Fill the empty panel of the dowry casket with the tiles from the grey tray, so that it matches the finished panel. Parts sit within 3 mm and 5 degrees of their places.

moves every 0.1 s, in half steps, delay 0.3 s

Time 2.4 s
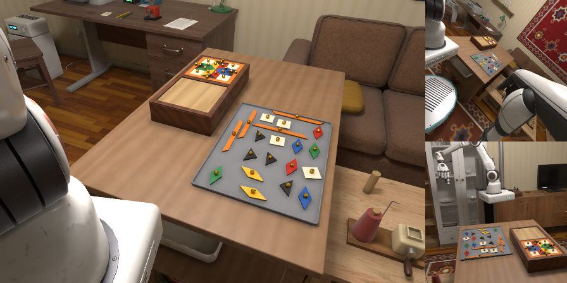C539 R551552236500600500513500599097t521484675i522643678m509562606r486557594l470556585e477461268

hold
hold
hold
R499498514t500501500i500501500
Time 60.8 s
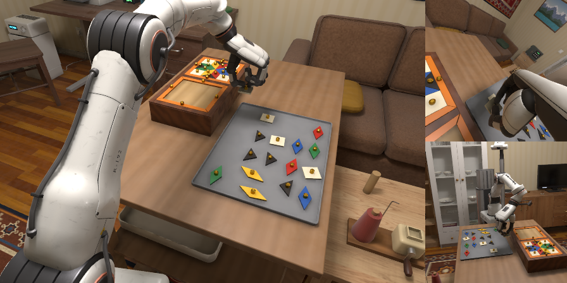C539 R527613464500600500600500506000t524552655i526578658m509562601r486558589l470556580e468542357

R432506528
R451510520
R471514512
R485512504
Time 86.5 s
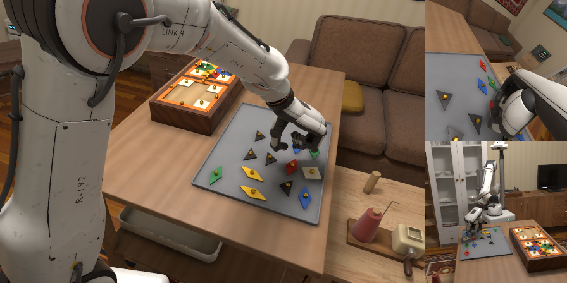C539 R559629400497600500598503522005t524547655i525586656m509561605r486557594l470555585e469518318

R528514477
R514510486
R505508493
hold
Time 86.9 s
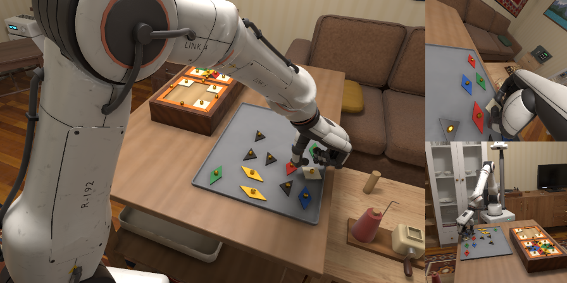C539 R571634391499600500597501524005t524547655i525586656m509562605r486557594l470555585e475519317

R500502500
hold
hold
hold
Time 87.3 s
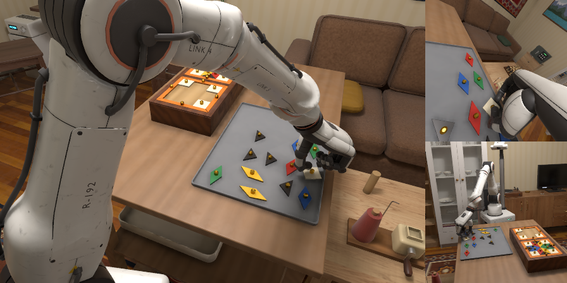C539 R572635390500600500597500524005t524547655i525586656m509561605r486557594l470555585e476519317

hold
hold
R496502501
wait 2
R499500498
hold
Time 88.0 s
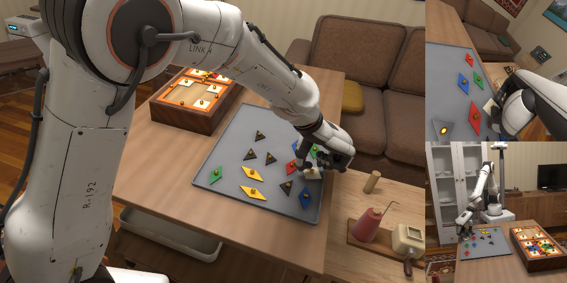C539 R572635390500600500597500524005t524547655i525586656m509561605r486557594l470555585e476519317

hold
R499506498
R497512497
R497514497
R499514498t500503499i500498500
R500512500t500506499i500495500
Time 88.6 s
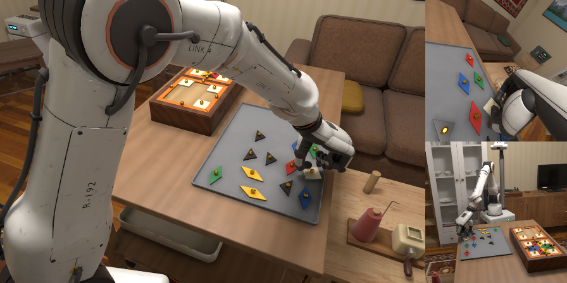C539 R572635390500600500597500524005t524547655i525586656m509561605r486557594l470555585e476519317

hold
R499504498i501495500
Rt500502500i501495500
Rt500503500i500495500
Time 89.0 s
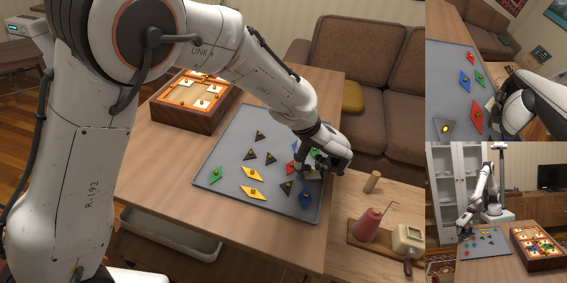C539 R572638390500600500597500524001t524550655i525584657m509561605r486557594l470555585e477520318

Rt500500499i500499499m500500499r500500499l500500499
Rm500500497r500500497l500501498
Rm500500496l500501497
R497498500t500501500i500498500r500501497l500501497
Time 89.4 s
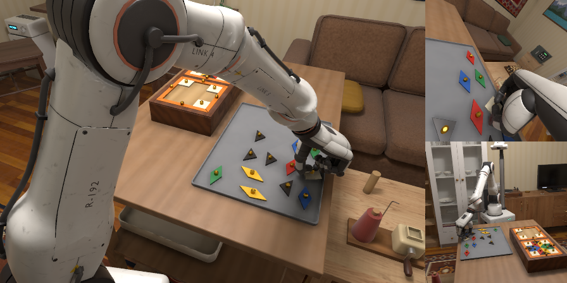C539 R572638390500600500597500524000t524553655i526579658m509561605r486557594l470555585e477520318

R497486500m500500498
R496472501t501502500
R486456509i500498499m500500499r499500499
R473446520l501500499
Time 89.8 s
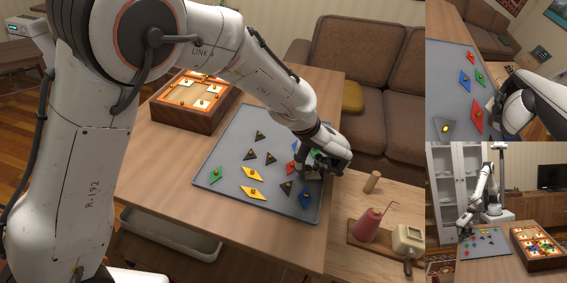C539 R572638390500600500597500524000t524552654i526579657m509562601r486558590l470556581e477520318

R450444534500494500500
R434452545500486500500
R422460553500478500500
R418466555498474501500
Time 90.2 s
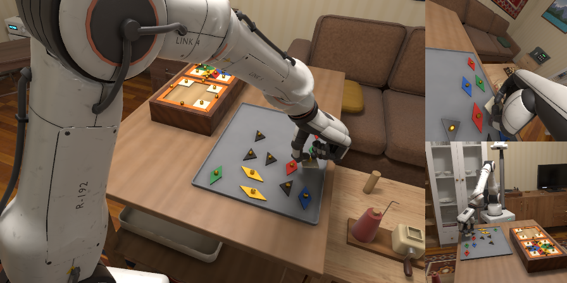C539 R567628393500600500597500524000t525552655i526579657m509562600r486558589l470557580e473518316

R417472557498470501500
R417478557501470502500
R415480558503470503500
R415482558501470502500
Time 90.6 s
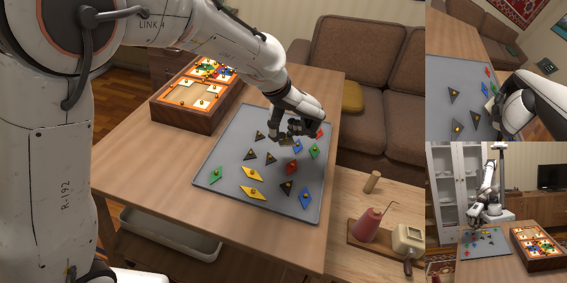C539 R551619404501600499592499540000t525552655i526579657m509562600r486558589l470557580e465515312

R415486558500470503500
R415488558500470503500
R417488559501470502500
R415488561503470503500
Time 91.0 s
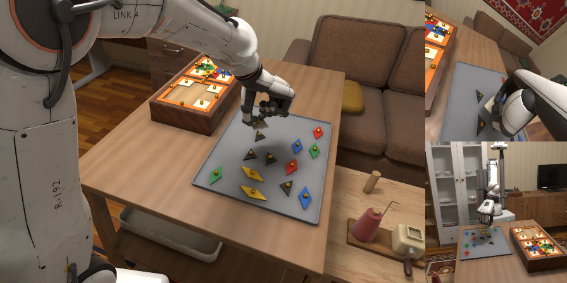C539 R532614417501600499580499560000t525552655i526579657m509562600r486558589l470557580e460514311

R414490559503470503500
R415492558503472503500
R415494558501472502500
R414496559501470502500
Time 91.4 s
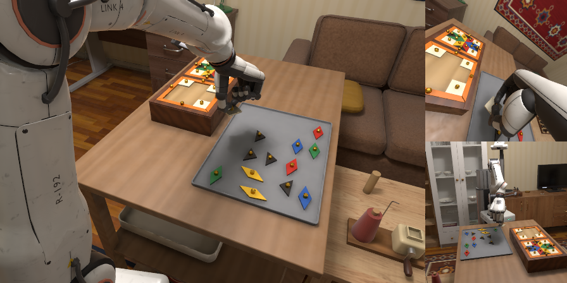C539 R514611429501600499565500576000t525552655i526579657m509562600r486558589l470557580e457514312

R414498559503470503500
R414500559503470503500
R415504558501470502500
R417506557501472502500
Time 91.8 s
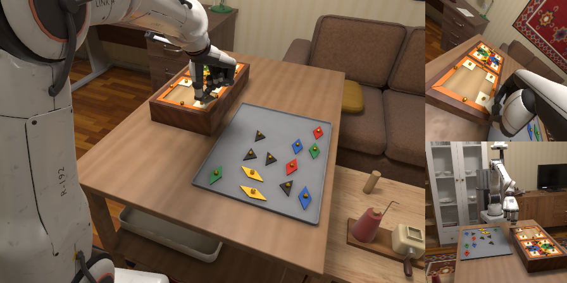C539 R495610442501600499547500588000t525552655i526579657m509562600r486558589l470557580e456515316

R427510550503474503500
R439514543503476503500
R461520528503482503500
R477524516503488503500
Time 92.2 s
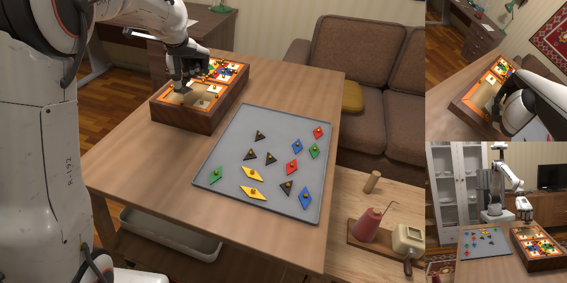C539 R476610454501600499527501596000t525552655i526579657m509562600r486558589l470557580e455517323

R492520506501494502500
R498510501501498502500
hold
hold
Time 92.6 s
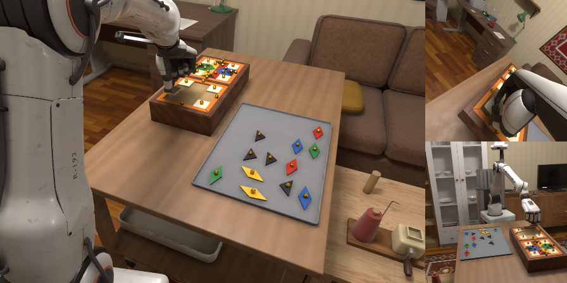C539 R468614460501600499515500599000t525552655i526579657m509562600r486558589l470557580e454519329

hold
hold
R500502497
R503502497
R503502497
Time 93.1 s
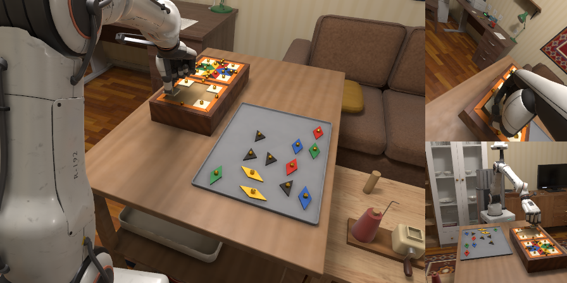C539 R468615460500600500514500599000t525552655i526579657m509562600r486558589l470557580e454520330

hold
hold
R503508497500498500500
R503516497499496498500
R503520497
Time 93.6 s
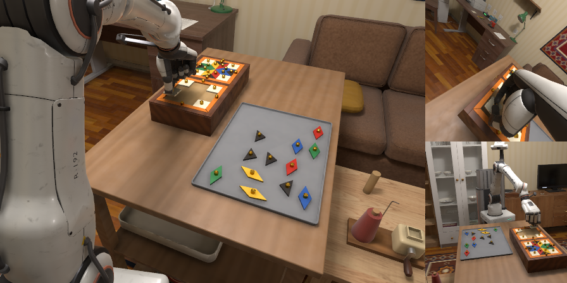C539 R468615460500600500514500599000t525552655i526579657m509562600r486558589l470557580e454520330

R499518498
R499514498
R499512498
R497508497
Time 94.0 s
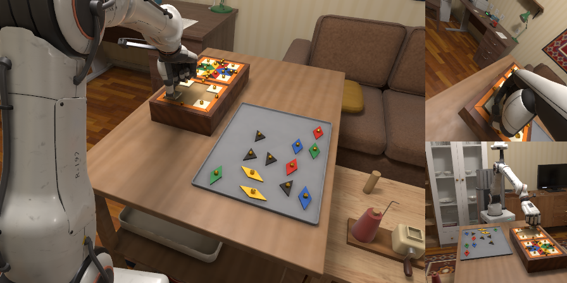C539 R469618460501600499513501599000t525552655i526579657m509562600r486558589l470557580e455520331

R496504495
R496502495
R495502497t499502499i500499499
Rt500501500i500499500
